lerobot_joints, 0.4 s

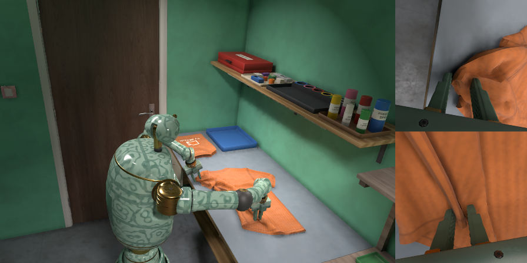R joints 96 14 -107 58 -110 86 -71, 612 -118 22, 0 0 -100, 100 1 0, 19. L joints 63 76 -78 129 72 -79 -6, 427 329 22, 35 2 -94, 94 1 35, 29. Torso joints 270. Base. Camera -181 -1191 1107, 33 85 -42, 94 -34 5
{"right_j1.pos": 95.7, "right_j2.pos": 13.6, "right_j3.pos": -106.8, "right_j4.pos": 57.8, "right_j5.pos": -109.7, "right_j6.pos": 86.0, "right_j7.pos": -71.3, "right_grip.pos": 18, "left_j1.pos": 63.2, "left_j2.pos": 75.9, "left_j3.pos": -77.6, "left_j4.pos": 129.1, "left_j5.pos": 71.9, "left_j6.pos": -79.4, "left_j7.pos": -6.5, "left_grip.pos": 26, "t1.pos": 270.4, "forward.pos": 0.0, "left.pos": 0.0, "turn_left.pos": 0.0}

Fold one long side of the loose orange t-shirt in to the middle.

{"right_j1.pos": 95.8, "right_j2.pos": 13.5, "right_j3.pos": -106.8, "right_j4.pos": 57.8, "right_j5.pos": -109.6, "right_j6.pos": 86.1, "right_j7.pos": -71.4, "right_grip.pos": 12, "left_j1.pos": 63.2, "left_j2.pos": 75.6, "left_j3.pos": -77.6, "left_j4.pos": 128.8, "left_j5.pos": 72.0, "left_j6.pos": -79.5, "left_j7.pos": -6.5, "left_grip.pos": 21, "t1.pos": 270.4, "forward.pos": 0.2, "left.pos": 0.0, "turn_left.pos": 0.0}
